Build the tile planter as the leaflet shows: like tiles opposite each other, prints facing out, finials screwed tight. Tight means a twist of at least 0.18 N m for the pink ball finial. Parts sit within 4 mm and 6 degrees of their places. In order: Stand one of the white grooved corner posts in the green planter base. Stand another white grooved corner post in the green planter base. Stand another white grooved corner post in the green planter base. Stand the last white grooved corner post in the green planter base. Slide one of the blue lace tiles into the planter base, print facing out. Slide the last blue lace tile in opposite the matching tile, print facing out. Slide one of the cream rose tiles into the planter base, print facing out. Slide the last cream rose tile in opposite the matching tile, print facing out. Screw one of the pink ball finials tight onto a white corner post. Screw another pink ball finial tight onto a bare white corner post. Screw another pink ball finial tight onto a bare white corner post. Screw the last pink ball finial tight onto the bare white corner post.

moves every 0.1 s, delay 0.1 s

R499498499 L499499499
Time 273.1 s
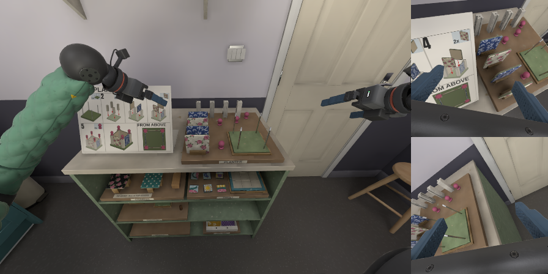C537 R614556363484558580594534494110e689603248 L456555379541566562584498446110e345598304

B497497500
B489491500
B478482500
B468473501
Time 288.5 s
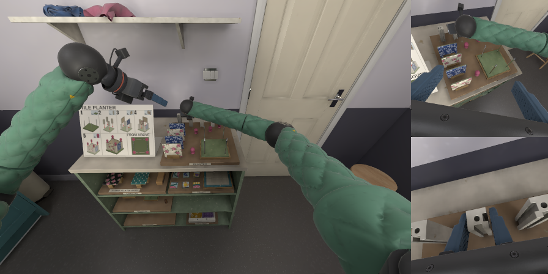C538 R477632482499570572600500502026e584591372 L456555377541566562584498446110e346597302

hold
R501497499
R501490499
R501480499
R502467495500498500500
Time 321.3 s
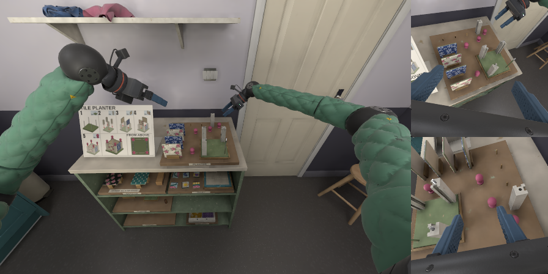C538 R529612462428569498497501600055e637565355 L456555378541566562584498446110e346597302

R482519541501500498500
R484522535
R488520525
R493515515
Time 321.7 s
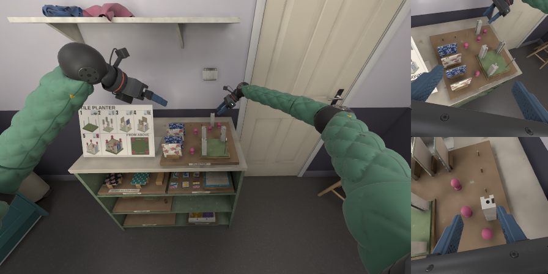C538 R523621477429571497497501600055e619570365 L456555377541566562584498446110e346597302

R497507506
R499500500
hold
hold
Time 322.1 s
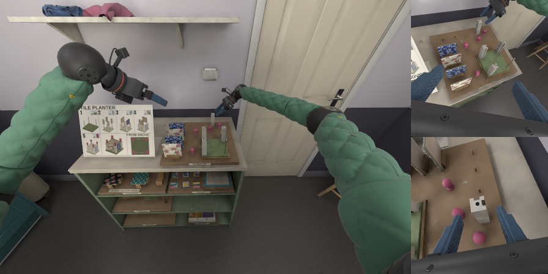C538 R522623480429571498497500600055e617571366 L456555377541566562584498446110e346597302

R494504499
R488510499
R483515498
R482515498
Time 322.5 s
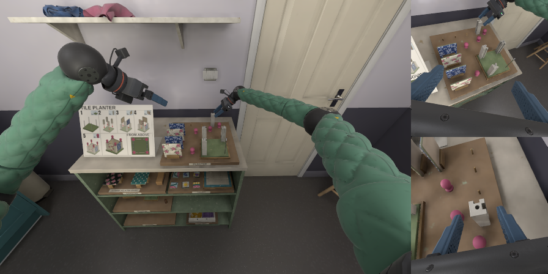C538 R517628479429571498497500600055e614573367 L456555377541566562584498446110e346597302

R485512498
R490508498
hold
hold
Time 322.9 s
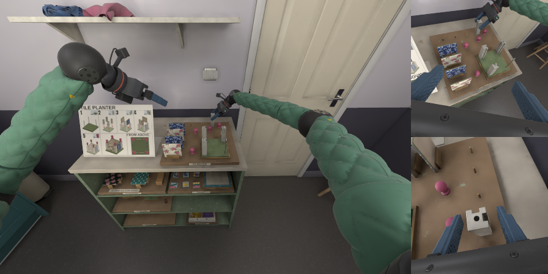C538 R513632479429571498497500600055e611575368 L456555377541566562584498446110e346597302

R500498499
hold
R499499499500500500460
R499498498500500500460
R500498498500500500460
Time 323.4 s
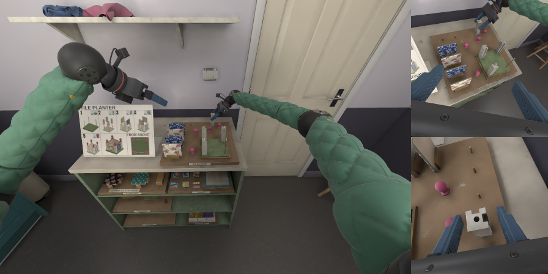C538 R513632479429571498497500600054e611575368 L456555377541566562584498446110e346597302

R500498499500500500460
R500498499500500500474
hold
R500496498
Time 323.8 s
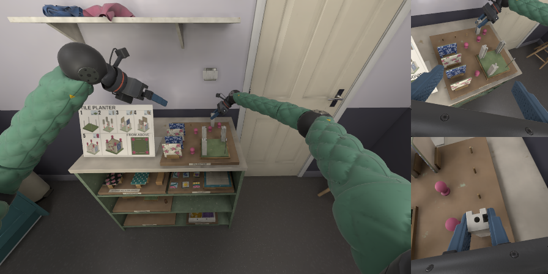C538 R513632479429571498497500600026e610576368 L456555377541566562584498446110e346597302

R500489498
R500478498e490491505
R501465495
R502456489
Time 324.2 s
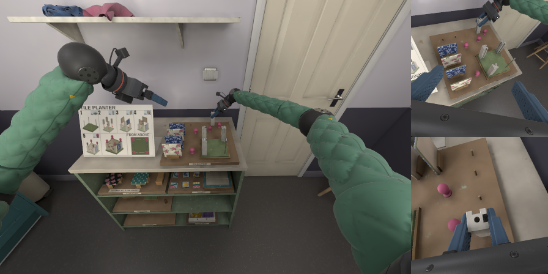C538 R513626479429571498497500600026e613570367 L456555377541566562584498446110e346597302

R504456476
R506460464
R508464460
R508466459
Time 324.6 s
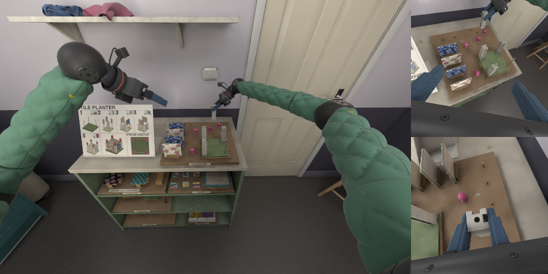C538 R515608468429571499498500600026e628562361 L456555377541566562584498446110e346597302

R508467456e527486485 Le502503500
R507471454
R508475451
R509483448
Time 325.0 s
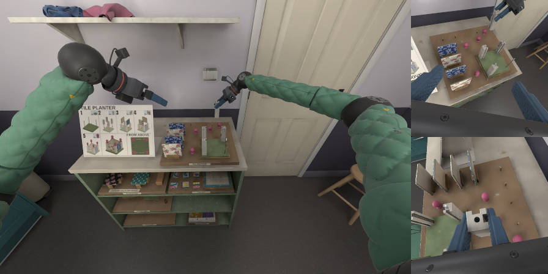C538 R519595449429571499498500600026e643556352 L456555378541566562584498446110e346598303

R510489447500500500500
R510495446e526497478 Le501503500
R509500446e524498478
R509504447e523503478
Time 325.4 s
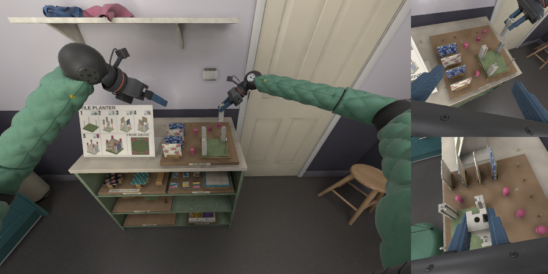C537 R523592426429571499498499600026e657554339 L456555378541566562584498446110e345597303

R508509449e521505477
R507510454
R506509465
R504505478
